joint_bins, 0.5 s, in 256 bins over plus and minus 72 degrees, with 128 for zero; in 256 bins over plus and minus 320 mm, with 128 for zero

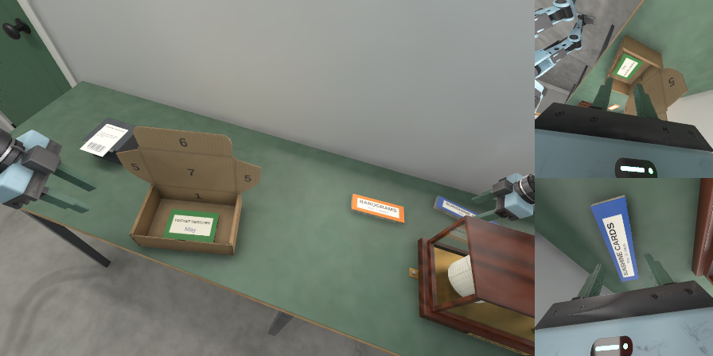R joints 56 78 -60 59 104 -68 -71, 396 -672 909, 19 17 -97, -70 71 -1, 68. L joints 100 53 -86 85 114 -82 -63, 507 269 1080, -5 -45 -89, 100 -7 -1, 38. Torso joints 505. Base. Camera 191 21 1500, 57 -18 -80, -22 -97 6

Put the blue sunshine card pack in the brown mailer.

124 123 128 121 129 133 124 157 128 128 128 128 128 128 128 87 128 128 128 128
